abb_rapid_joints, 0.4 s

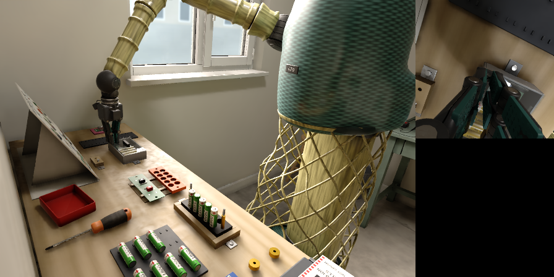R joints 114 29 21 92 -58 -37 -79, 787 -324 57, 1 -1 -100, -92 -38 -1, 8. Torso joints 747. Base. Camera 872 729 484, -41 -83 -38, -91 42 6
MoveAbsJ [114.5,28.7,20.7,91.7,-57.5,-37.3,-79.3], vmax, fine, tool0;
g_MoveTo 7.6;
Set_torso [747.3];
Set_base [0.0,0.0,0.0];

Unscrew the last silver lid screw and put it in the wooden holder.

MoveAbsJ [112.0,35.4,28.3,92.7,-68.0,-42.9,-124.7], vmax, fine, tool0;
g_MoveTo 0.0;
